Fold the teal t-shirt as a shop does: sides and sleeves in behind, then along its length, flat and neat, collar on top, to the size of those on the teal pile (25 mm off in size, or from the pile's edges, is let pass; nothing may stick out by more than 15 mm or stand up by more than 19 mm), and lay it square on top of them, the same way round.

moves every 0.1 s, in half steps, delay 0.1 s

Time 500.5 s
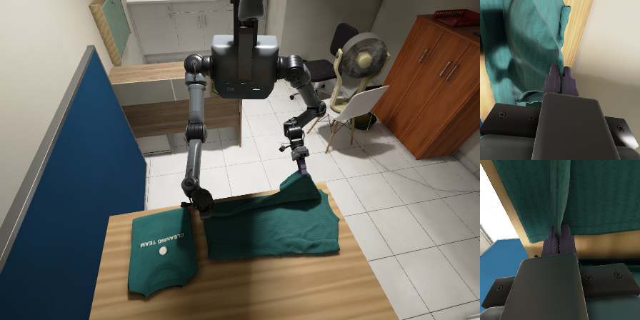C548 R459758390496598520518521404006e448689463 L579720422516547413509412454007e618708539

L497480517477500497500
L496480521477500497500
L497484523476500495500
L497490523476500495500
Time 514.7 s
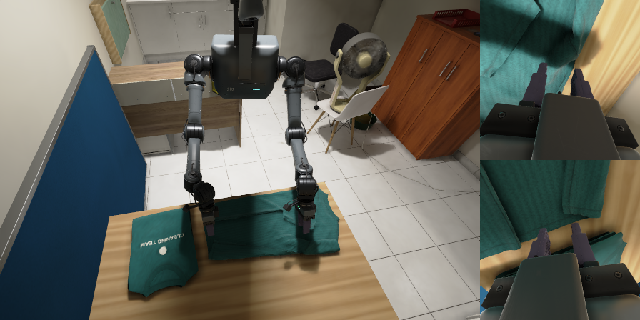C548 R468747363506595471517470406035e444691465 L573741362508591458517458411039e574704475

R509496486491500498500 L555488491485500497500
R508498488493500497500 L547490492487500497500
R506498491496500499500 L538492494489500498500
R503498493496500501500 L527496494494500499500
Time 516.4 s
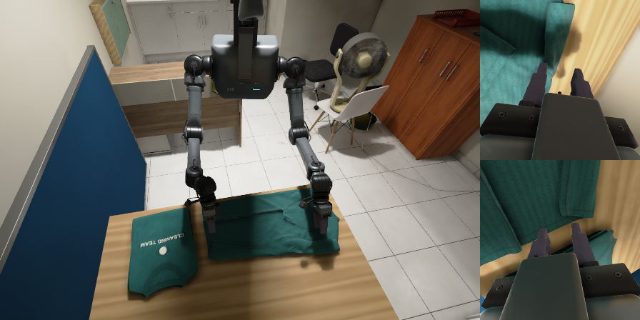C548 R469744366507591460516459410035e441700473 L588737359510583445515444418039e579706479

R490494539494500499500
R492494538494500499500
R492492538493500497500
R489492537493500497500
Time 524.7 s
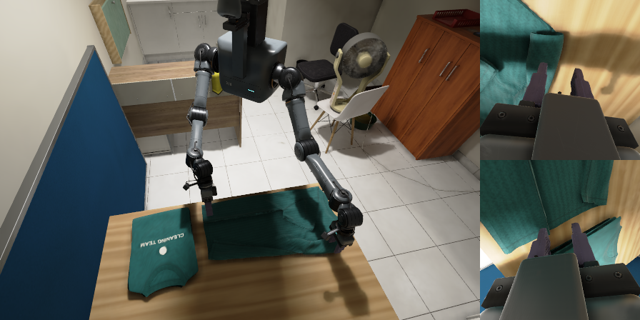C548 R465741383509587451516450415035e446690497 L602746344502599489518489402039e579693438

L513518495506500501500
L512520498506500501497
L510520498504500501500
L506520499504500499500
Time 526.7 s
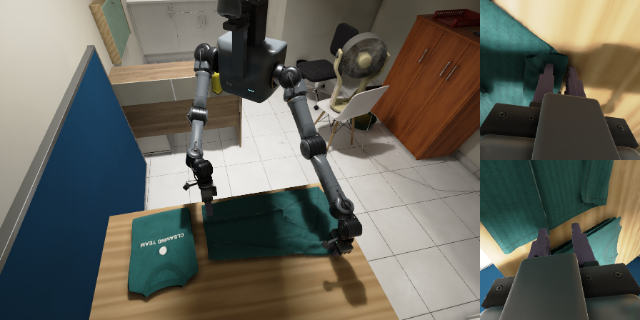C548 R465741383509587451516450415035e446690497 L605761344501600495518495402022e582682431

L497504507
L497504505500500500496
L499504506
L499502506500500500497
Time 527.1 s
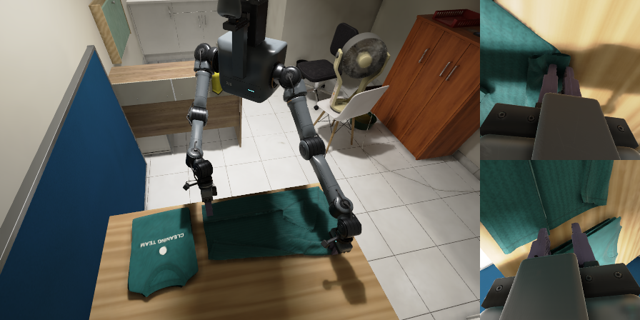C548 R465741383509587451516450415035e446690497 L605761345501600495519495402012e582684433

L497504507
L497504507500500500497
L497504507
L497504507500502502497
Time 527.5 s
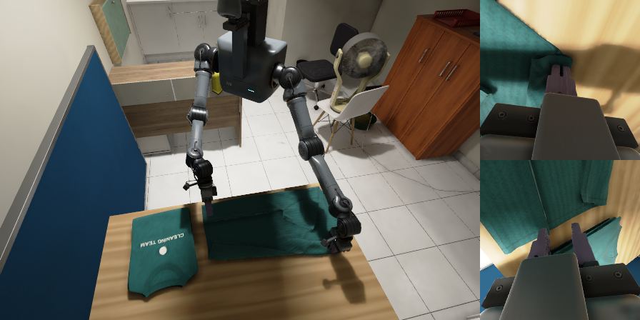C548 R465741383509587451516450415035e446690497 L605761346501600495519495402003e582687434

L497504507
L497504507
hold
hold
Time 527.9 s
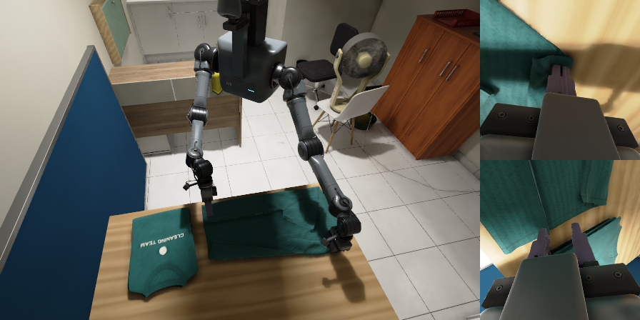C548 R465741383509587451516450415035e446690497 L605761347501600495518495402002e581688436

L499504504500500500505
hold
hold
hold
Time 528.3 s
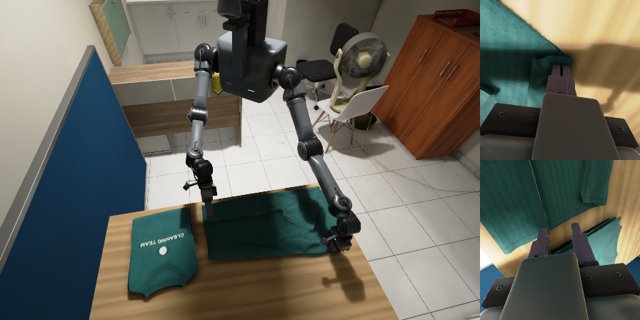C548 R465741383509587451516450415035e446690497 L605761347501600494518494402002e581689436

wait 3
L498500502
L498498502500500500500
L500494500498500498500
L500488498494500499500
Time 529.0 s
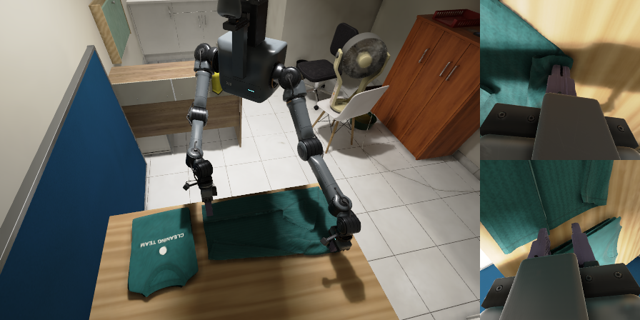C548 R465741383509587451516450415035e446690497 L605760347501600494518494402002e581689436

L501482496494500499500
L501480496493500497500
L501478494491500498500
L501478494492500500500
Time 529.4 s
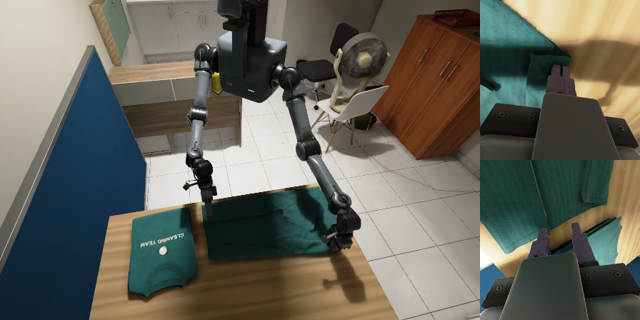C548 R465741383509587451516450415035e446690497 L605757346502599489518489402002e580693439

L501478494491500498500
L503478493489500498500
L500480492489500498500
L500480492489500498500
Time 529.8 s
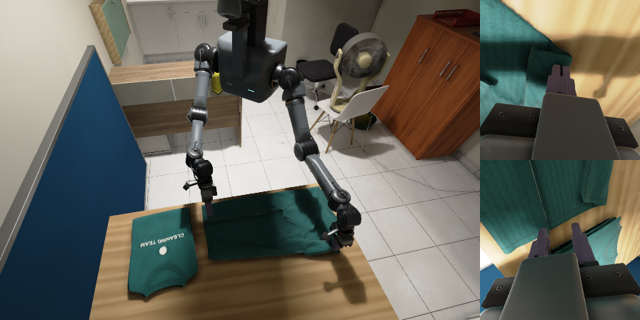C548 R465741383509587451516450415035e446690497 L605752345503598482518482403002e579697442

L500480490489500498500
L500480490489500498500
L500480490489500498500
L498482488491500498500
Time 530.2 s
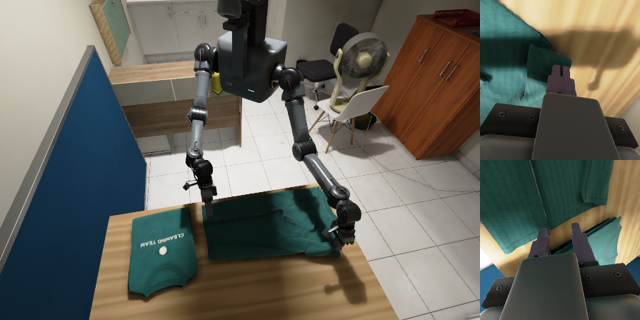C548 R465741383509587451516450415035e446690497 L605747343505597474518474405002e578699444

L498484488491500498500
L498486490491500498500e505504505
L499490494
L501494496496500501500
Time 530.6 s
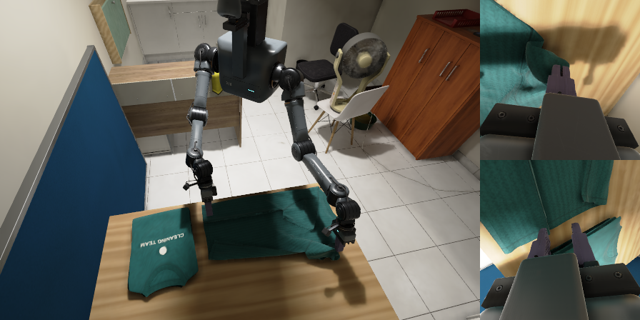C548 R465741383509587451516450415035e446690497 L605744340506594468517467407002e578700445

hold
hold
hold
hold
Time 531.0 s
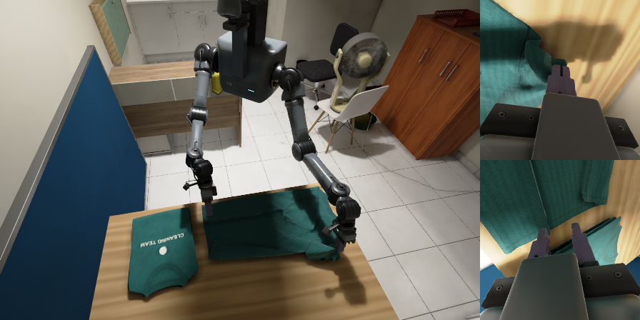C548 R465741383509587451516450415035e446690497 L605743340506594466517466408002e578700445

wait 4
L500502500
L500506502
L499514504
L499518504
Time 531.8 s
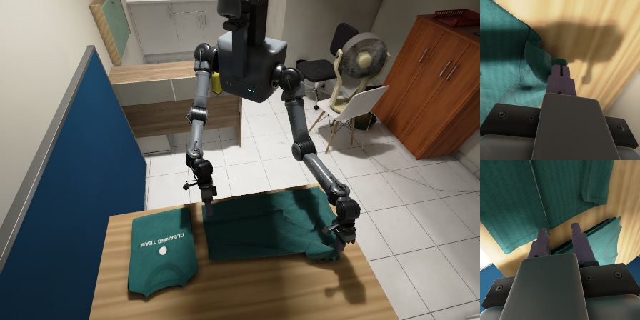C548 R465741383509587451516450415035e446690497 L605744340506594466517466408002e578700445

L499520506498500498500
L500522508
L498522511
L498520511
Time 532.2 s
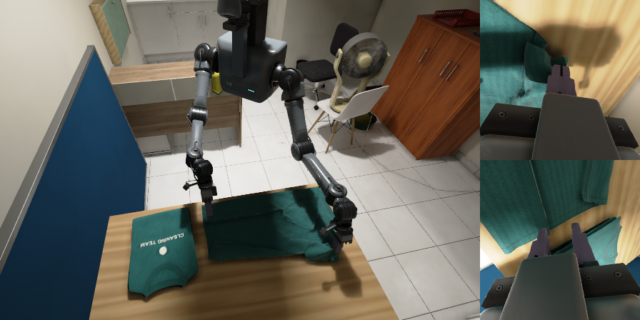C548 R465741383509587451516450415035e446690497 L604749342506594465517465408002e578702448

L498520511
L498520513
L497520515
L497518515
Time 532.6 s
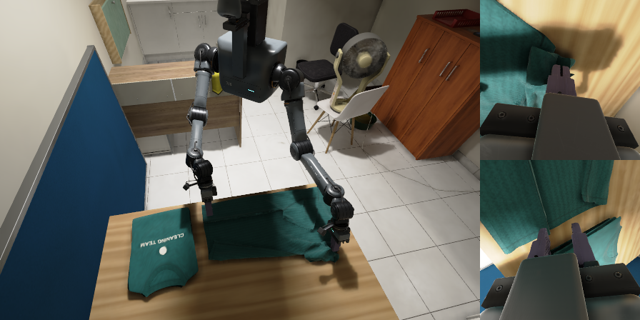C548 R465741383509587451516450415035e446690497 L604753344506594465517465408002e577705450

L497516515502500500500
L497512515
L498508511
L499506506500500502514
